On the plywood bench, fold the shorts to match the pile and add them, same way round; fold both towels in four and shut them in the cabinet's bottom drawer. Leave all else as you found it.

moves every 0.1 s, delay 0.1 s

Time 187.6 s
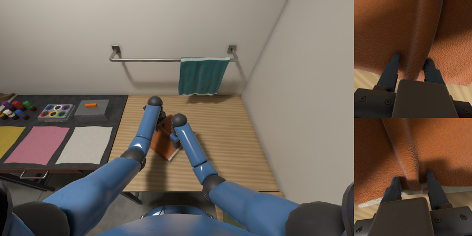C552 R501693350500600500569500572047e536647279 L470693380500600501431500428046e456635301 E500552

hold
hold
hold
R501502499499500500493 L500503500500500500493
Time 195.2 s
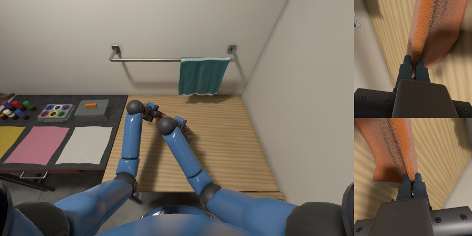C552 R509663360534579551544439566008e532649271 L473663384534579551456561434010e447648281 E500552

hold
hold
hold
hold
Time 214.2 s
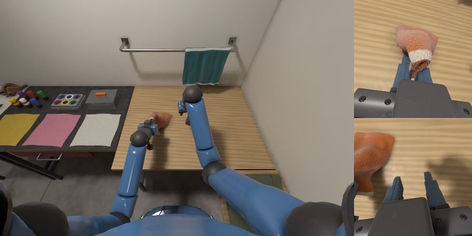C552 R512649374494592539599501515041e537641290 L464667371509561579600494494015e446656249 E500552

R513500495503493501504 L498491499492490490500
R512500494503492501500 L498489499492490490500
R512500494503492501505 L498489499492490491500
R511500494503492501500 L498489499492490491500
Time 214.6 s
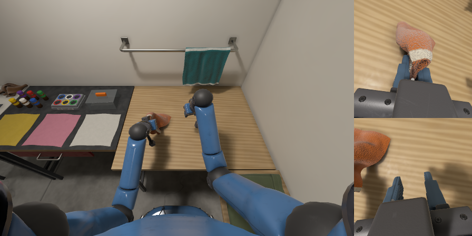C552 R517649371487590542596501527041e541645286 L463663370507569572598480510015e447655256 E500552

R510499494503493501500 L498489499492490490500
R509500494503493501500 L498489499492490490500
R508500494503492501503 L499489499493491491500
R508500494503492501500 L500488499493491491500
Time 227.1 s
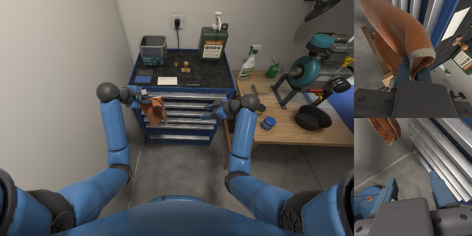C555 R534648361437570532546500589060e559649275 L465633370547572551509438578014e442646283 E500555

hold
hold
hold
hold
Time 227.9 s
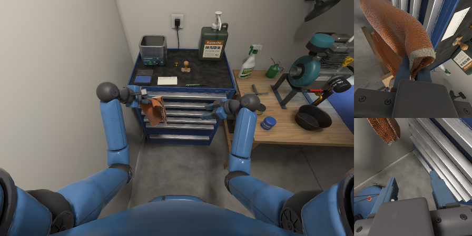C555 R534648361437571532546500589060e559649275 L465633370547572551509438578014e442646283 E500555

hold
hold
R500501500 L500501500
R500504500e500504500 L500504500e500504500
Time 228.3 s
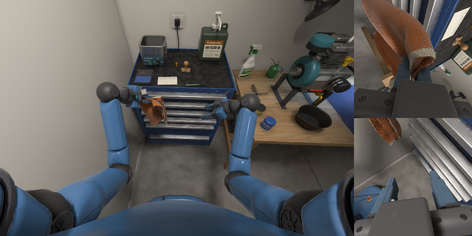C555 R534648361437571532546500589060e559649275 L465633370547572551509438578014e442646283 E500555

R500507499e500509500 L500507499e500508501
R500510500e500512500 L500510500e500511501
R500513500e500514500 L500513500e500514501
R500516500e500517500 L500516500e500517500
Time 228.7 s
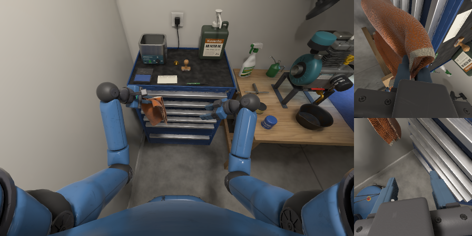C555 R534648361437570532546500589060e559649275 L465633370547572551509438578014e442646283 E500555

R500519500e500519500 L500519500e500519500
R500522500e500520499 L500521500e500520499
R500525500e499521497 L500524499e500521497
R500523499e500521498 L500523499e500521498
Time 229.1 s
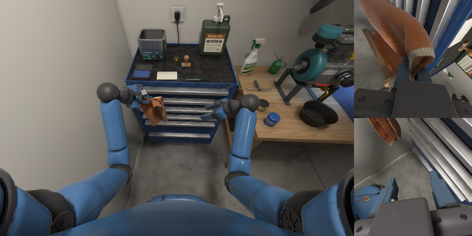C555 R534648361437571532546500589060e559649275 L465633370547572551509438578014e442646283 E500555

R500520499e500521500 L500520500e500521500
R500520500e500521500 L500520500e500521501
R500521500e500521500 L500521500e500521500
R500521500e500521500 L500521500e500521500
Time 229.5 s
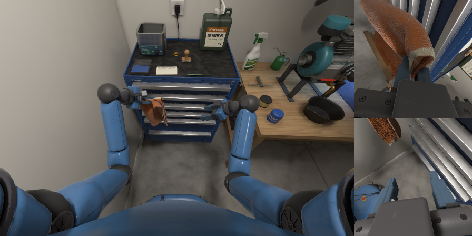C555 R534649361437570532546500589060e559649275 L465634370547572551509438578014e442647282 E500555

R500521500e500521500 L500520500e500521500
R500520499e500521500 L500520500e500520500
R500519499e500520500 L500519500e500520501
R500520500e500520500 L499519499e500520500
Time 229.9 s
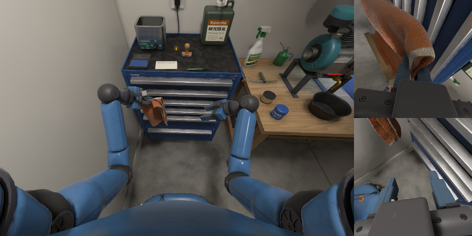C555 R534650361437570532546500589060e558649274 L465635370547572551509438578014e442647282 E500555

R500519500e500520500 L499519499e500520500
R500520500e500520500 L500520500e500520500
R500520500e500520500 L500520500e500520500
R500519500e500520500 L500519500e500520500
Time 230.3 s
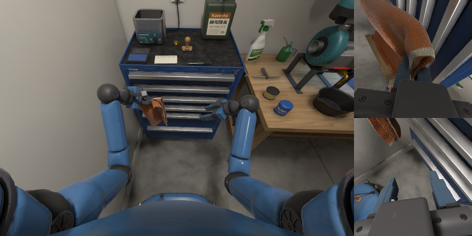C555 R534650361437570532546500589060e559649274 L465635370547572551509438578014e442647282 E500555

R500518499e500520500 L500518500e500520501
R500520499e500520500 L500520500e500520500
R500521500e500520500 L500520500e500520500
R500520500e500520500 L500519500e500520500
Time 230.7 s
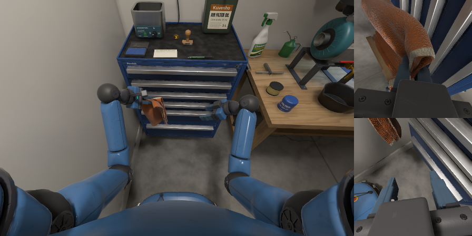C555 R534649360437571532546500589060e559650274 L465634370547572551509438578014e442647282 E500555

R500518500e500520501 L500518499e500520501
R500520500e500520500 L500520499e500521500
R500520500e500520500 L500520500e500520500
R500520500e500520499 L500520500e500520500
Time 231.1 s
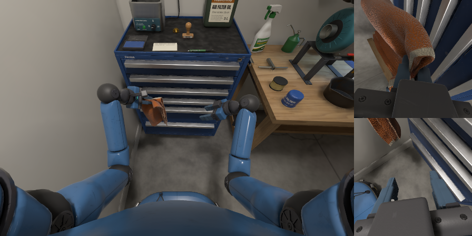C555 R534649361437570532546500589060e559649274 L465634370547572551509438578014e442647282 E500555

R500519500e500520500 L500519500e500520500
R500520499e500520500 L500520500e500520500
R500519499e500520500 L500519500e500520501
R500519500e500520500 L500519500e500520501
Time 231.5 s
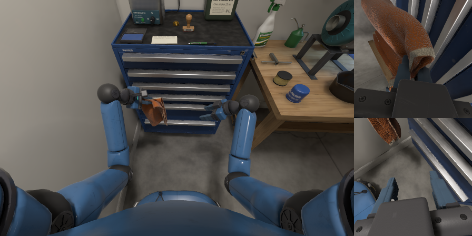C555 R534649361437570532546500589060e559649274 L465634370547572551509438578014e442647282 E500555

R500519500e500520501 L500519500e500520500
R500521500e500520500 L500521500e500520499
R500521500e500520500 L500520499e500520499
R500519500e500520500 L500518499e500520501
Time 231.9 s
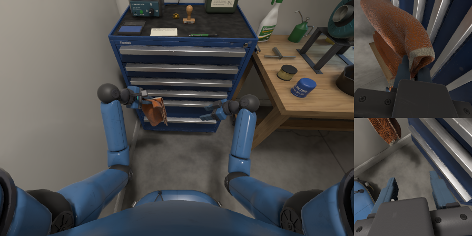C555 R534649361437571532546500589060e559649274 L465635371547572551509438578014e442647282 E500555

R500519500e500520500 L500519500e500520500
R500520500e500520500 L500520500e500520500
R500520500e500520500 L500520500e500520500
R500520499e500520500 L500519500e500520500
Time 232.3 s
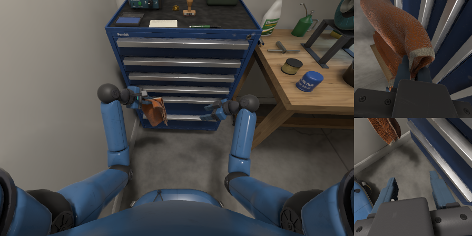C555 R534649361437570532546500589060e559649274 L465634370547572551509438578014e442647282 E500555

R500519499e500520500 L500519500e500520501
R500518500e500520501 L500518500e500520501
R500515500e500519503 L500515500e500519503
R500512500e500517503 L500512500e500517503
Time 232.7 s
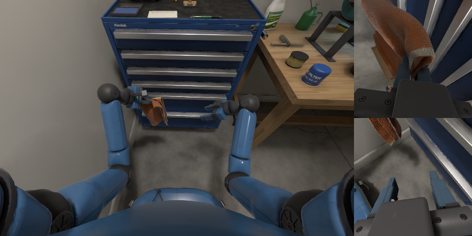C555 R534649361437571532546500589060e559649275 L465634370547572551509438578014e442646282 E500555

R500510500e500512501 L500510499e500512502
R500507500e500507500 L500507499e500507500
R500504500e500503500 Le500503499
hold
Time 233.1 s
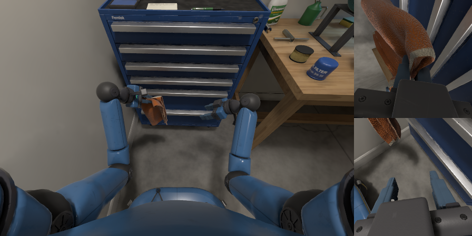C555 R534647361437570532546500589060e559649275 L465632370547572551509438578014e442646283 E500555

hold
hold
R500502500 L500502500
R500506500e500507500 L500507500e500507500
R500513499e500514500 L499513500e500514500
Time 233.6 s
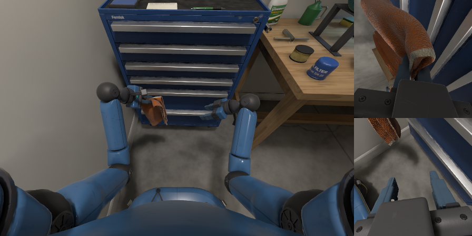C555 R534648361437571532546500589060e559649275 L465633370547572551509438578014e442646283 E500555

R500519500e500519500 L499519500e500519500
R500523500e500521499 L500523500e500521498
R500526500e499522497 L500526500e500523496
R500523500e500521498 L500523500e500521498
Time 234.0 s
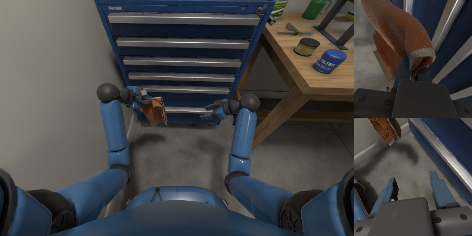C555 R534649361437571532546500589060e559648275 L465634370547572551509439578014e442645283 E500555

R500520500e500520500 L500519500e500520500
R500519499e500520500 L500518500e500520501
R500519499e500520500 L500519500e500520501
R500520500e500520500 L500520500e500520500
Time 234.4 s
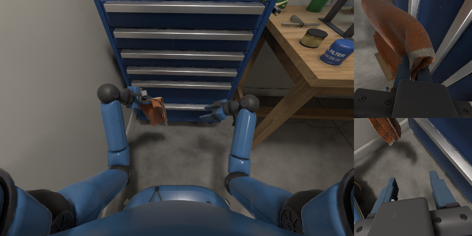C555 R534649360437571532546500589060e559648274 L465634370547572551509438578014e442645282 E500555

R500519500e500520500 L500520500e500520500
R500519500e500520500 L500519500e500520500
R500519500e500520500 L500519500e500520500
R500520500e500520500 L500519500e500520500
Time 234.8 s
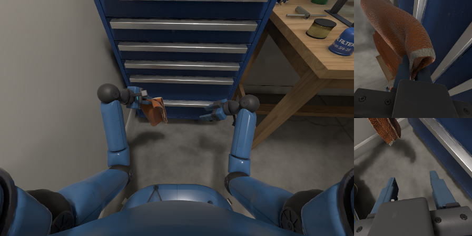C555 R534649361437570532546500589060e559648274 L465634370547572551509438578014e442645282 E500555

R500517500e500520501 L500517500e500519502
R500512500e501517503 L500511500e500516504
Re500509502 L500504500e500508503
hold
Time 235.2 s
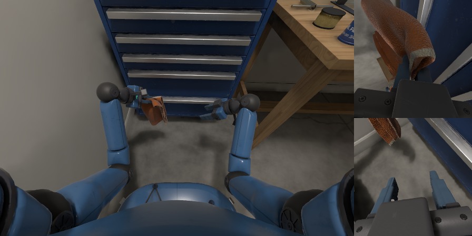C555 R534648361437571532546500589060e559649275 L465633370547572551509438578014e442646283 E500555

L500500499
hold
hold
hold
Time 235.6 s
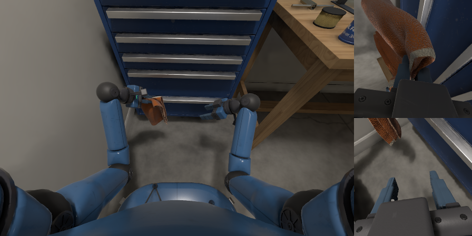C555 R534648361437571532546500589060e559649275 L465633370547572551509438578014e442646283 E500555

hold
hold
hold
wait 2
R500501500502500498500 L499498500
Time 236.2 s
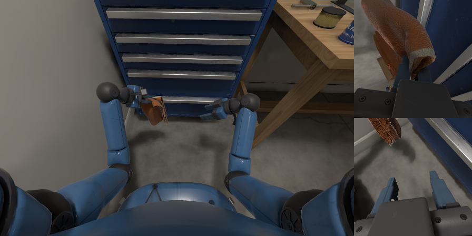C555 R534648361437571532546500589060e559649275 L465633370547572551509438578014e442646283 E500555

R501502501504500497500 L498496501
R501503502506501495500 L497493501502500500500
R501505503508501493500 L497492502
R502506505510501491500 L496490502502499499500
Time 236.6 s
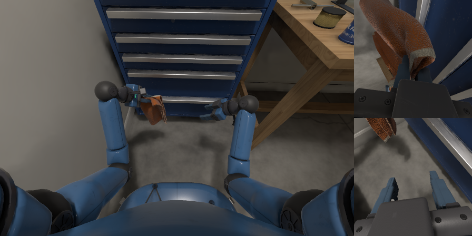C555 R534649361442572538546491588060e558650273 L464631371547571552510437577014e441646284 E500555

R502507506512501490500 L495489503502499499500
R502507506512501490500 L495489503503500499500
R502507507512501490500 L496489503503500500500
R503507508512501490500 L496490503503499500500
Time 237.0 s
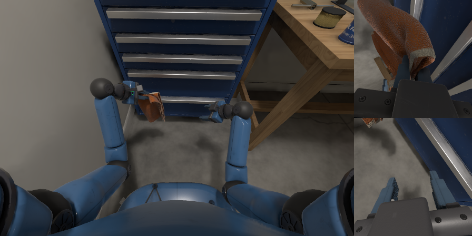C555 R535652364453572551544469584060e556652267 L462626372548569554510435575014e440644286 E500555

R503508508511501490500 L496490503503499499500
R502508508511502490500 L496489502503500499500
R502507508512502490500 L496489502503500500500
R502508508512501491500 L496490503503500500500
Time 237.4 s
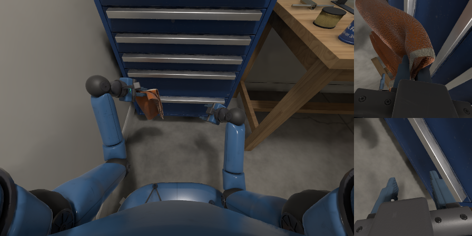C555 R536656368465568564539448576060e554653261 L460622373548567557510432573014e439643288 E500555

R502508509512501491500 L497491503
R502508510512502491500 L497491503503500499500
R502509510512502491500 L496491502
R502509511512503491500 L497491502503500500500
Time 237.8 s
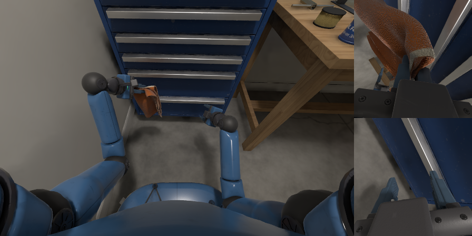C555 R537659372476559577532430564060e553654254 L459618374548565559510429570014e438642290 E500555

R503509511513503492500 L498491503
R503509512513503492500 L497491503502500500500
R502510513513503492497 L497491502503500500500
R502510514513503493497 L497492502
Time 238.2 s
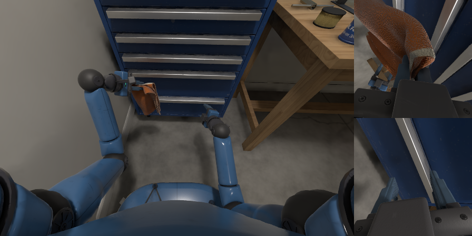C555 R538664378487546588524415548060e552655249 L457614376548564561510428568014e437641293 E500555

R503511514513503493500 L498492503502501499500
R503511515513503492500 L498492503502501499500
R503510515513504492500 L497492503503500500500
R502509513511503493500 L498493502
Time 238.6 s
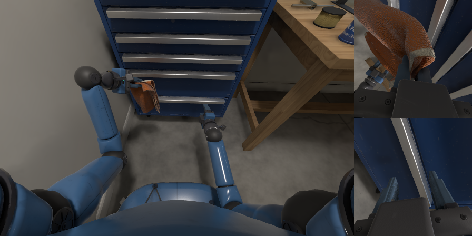C555 R540669384495528596515405529057e552655248 L456611377549562562510426566014e436639294 E500555

R502507511509502495500 L499495501502500500500
R502507510508502495500 L499495501
R501506508506502496500 L499496501
R501504507505501497500 L499497501501500500500
